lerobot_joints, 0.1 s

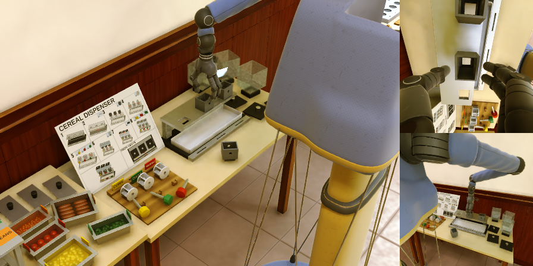R joints 79 39 -106 101 -68 -12 -28, 700 -208 218, 0 1 -100, -100 3 1, 72, tips 0 -47 176, 15 47 178, -15 46 178. Torso joints 944. Base. Camera -559 1402 1522, 50 -62 -60, -78 -63 1
{"j1.pos": 79.4, "j2.pos": 39.3, "j3.pos": -106.4, "j4.pos": 101.4, "j5.pos": -68.3, "j6.pos": -12.2, "j7.pos": -27.6, "grip.pos": 47, "thumb_x.pos": 0.0, "thumb_y.pos": -47.5, "thumb_z.pos": 176.4, "index_x.pos": 15.2, "index_y.pos": 46.6, "index_z.pos": 178.3, "middle_x.pos": -15.2, "middle_y.pos": 46.4, "middle_z.pos": 178.2, "t1.pos": 944.3, "forward.pos": 0.0, "left.pos": 0.0, "turn_left.pos": 0.0}

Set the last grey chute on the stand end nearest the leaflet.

{"j1.pos": 80.0, "j2.pos": 39.6, "j3.pos": -106.1, "j4.pos": 102.6, "j5.pos": -69.1, "j6.pos": -12.0, "j7.pos": -26.7, "grip.pos": 51, "thumb_x.pos": 0.0, "thumb_y.pos": -52.5, "thumb_z.pos": 176.4, "index_x.pos": 15.2, "index_y.pos": 51.6, "index_z.pos": 178.3, "middle_x.pos": -15.2, "middle_y.pos": 51.4, "middle_z.pos": 178.1, "t1.pos": 944.5, "forward.pos": 0.0, "left.pos": 0.0, "turn_left.pos": 0.0}
